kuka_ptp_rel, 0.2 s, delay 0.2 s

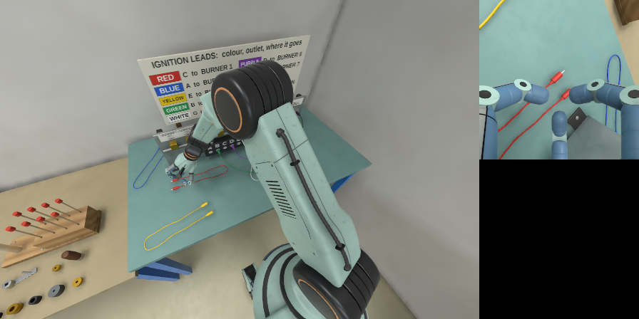R joints -17 36 101 52 36 -53, 491 283 939, 5 53 -84, 89 37 28, 26, tips 0 -21 133, 18 10 133, -18 11 132. Torso joints 301. Base. Camera 40 180 1547, 57 -24 -78, -38 -92 0

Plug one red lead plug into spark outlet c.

PTP_REL {A1 0.92, A2 5.31, A3 -7.51, A4 -1.80, A5 1.71, A6 1.51}
GRIP(25.8)
